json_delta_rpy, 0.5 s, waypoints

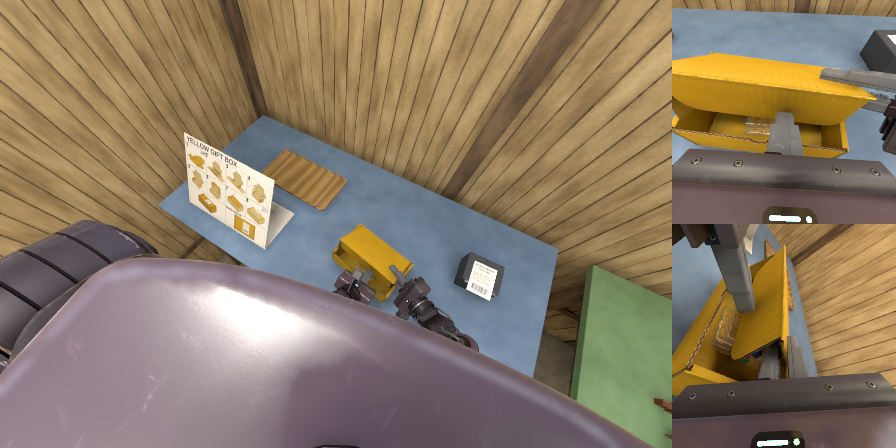R 400 -49 136, 63 73 -25, 49 -13 86, 8. L 368 16 115, 78 -24 -58, -30 -95 0, 0. Base. Camera 113 24 877, 44 18 -88, 38 -93 0

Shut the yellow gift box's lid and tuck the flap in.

{"right": {"position": {"x": -11.4, "y": 2.4, "z": -18.9}, "rotation": {"roll": -3.0, "pitch": -9.3, "yaw": 0.5}, "grip": 0.00}, "left": {"position": {"x": -8.9, "y": 3.1, "z": -17.0}, "rotation": {"roll": -0.1, "pitch": -0.1, "yaw": 0.0}}, "base": {"forward": -0.1, "left": -0.1, "turn_left": 0.0}}
